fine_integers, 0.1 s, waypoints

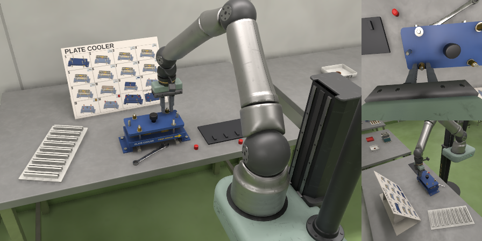R 130 -552 105, 0 0 -100, 100 2 0, 22. Camera 461 558 856, -27 -77 -57, -95 32 2
12961,-55226,10453,-22037,-22374,65,2214

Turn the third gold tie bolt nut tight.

12964,-55206,10478,-18595,-25278,24,2214
